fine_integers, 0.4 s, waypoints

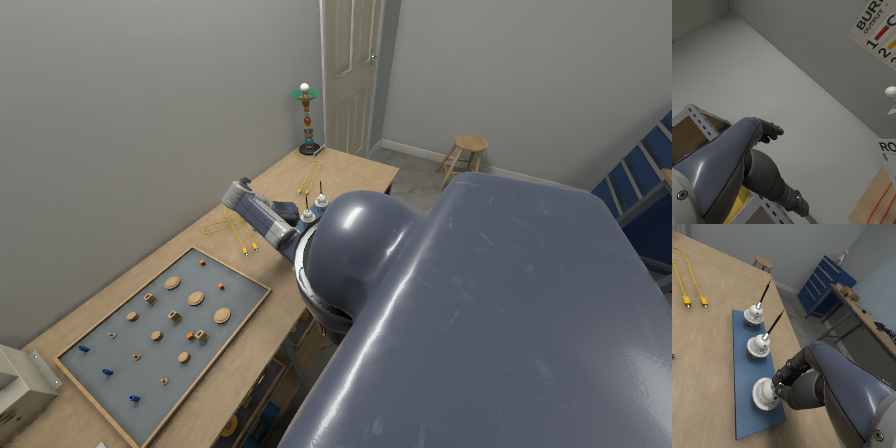R 417 -574 107, 3 -12 -99, -71 -70 7, 0, tips 14 41 124, 24 51 126, 5 45 123, -10 43 56, -22 42 51. L 398 457 393, 34 71 -62, -45 -46 -77, 96, tips 15 12 123, 21 -106 124, 4 -106 125, -13 -107 122, -28 -104 102. Base. Head -70 46. Camera 61 -76 721, 23 -65 -72, -94 -34 0
41681,-57377,10668,28071,-11637,1055,0,1374,4136,12389,2447,5146,12607,544,4541,12342,-986,4278,5592,-2168,4153,5099,39768,45725,39269,-21223,7264,-1230,9600,1504,1199,12308,2110,-10567,12423,399,-10621,12530,-1254,-10689,12155,-2815,-10438,10222,0,0,0,-12233,8046

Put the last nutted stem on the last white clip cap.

41682,-57652,10707,30376,-8295,18,14,1386,4029,12393,2444,5239,12604,546,4637,12353,-995,4297,5557,-2133,4153,5105,39799,45763,39235,-21232,7269,-1220,9600,1503,1199,12308,2111,-10567,12423,399,-10621,12530,-1255,-10689,12155,-2815,-10438,10222,-5,1,-1,-12225,8049
